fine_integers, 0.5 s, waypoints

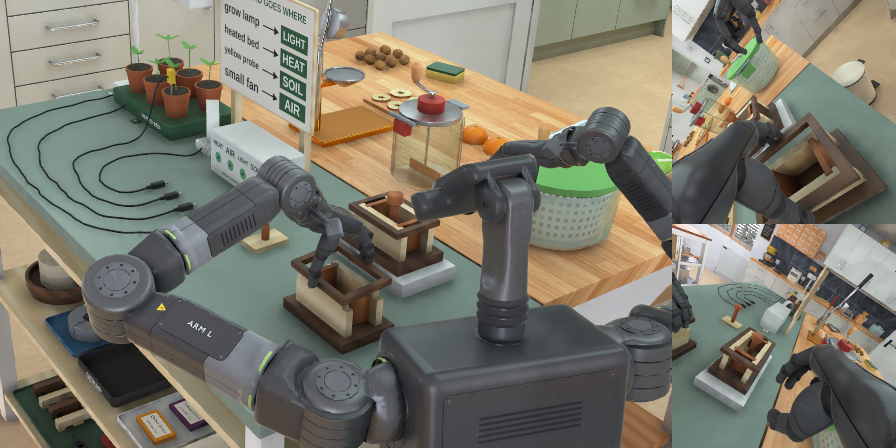R 492 -215 193, 18 25 -95, 89 38 27, 33, tips 15 23 124, 23 71 126, 6 71 125, -10 40 66, -21 39 60. L 451 89 106, 14 -2 -99, -33 94 -6, 96, tips 19 6 124, 22 -109 122, 5 -108 124, -12 -114 117, -28 -111 97. Base. Camera -887 557 947, 83 -29 -47, -30 -95 5
49191,-21530,19276,16706,25959,4896,3348,1510,2258,12410,2327,7115,12556,597,7097,12527,-978,4004,6649,-2145,3912,5979,45142,8949,10643,-5081,29661,-630,9600,1926,649,12449,2210,-10882,12221,469,-10772,12432,-1246,-11384,11747,-2789,-11110,9719,0,0,0

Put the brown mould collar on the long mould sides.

49192,-21535,19271,16708,25960,4903,3352,1489,2276,12407,2330,7133,12560,600,7105,12526,-963,3964,6628,-2130,3915,5939,45476,8982,9691,-4937,29627,-551,8513,1833,-470,12672,2224,-10534,12339,481,-10120,12530,-1259,-11418,11716,-2808,-11149,9715,7,-17,-4
